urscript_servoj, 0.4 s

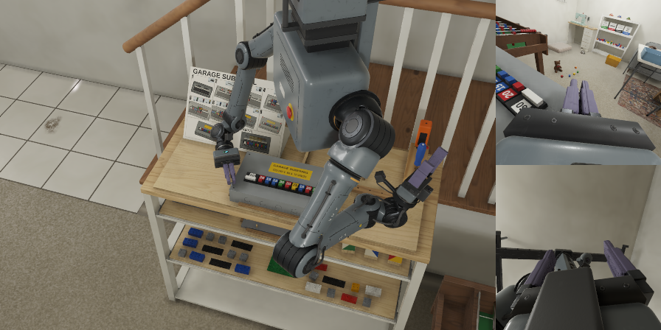R joints -43 23 -21 130 44 72 143, 240 -246 580, 38 0 92, 73 62 -30, 94. L joints -32 44 -66 53 -37 66 127, -223 231 112, -2 -98 -21, -100 2 0, 8. Torso joints 715. Base. Camera -412 -1139 1625, 13 68 -72, 98 -21 -3
servoj([-0.7523, 0.3957, -0.3626, 2.2768, 0.7717, 1.2650, 2.4930]) # right
rq_move(0) # right
servoj([-0.5559, 0.7621, -1.1588, 0.9317, -0.6490, 1.1482, 2.2163]) # left
rq_move(233) # left
set_torso([0.715])
set_base([0.000, 0.000, 0.0000])

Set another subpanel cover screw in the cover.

servoj([-0.5366, 0.7501, -1.1615, 0.9198, -0.6557, 1.1441, 2.2243]) # left
rq_move(240) # left
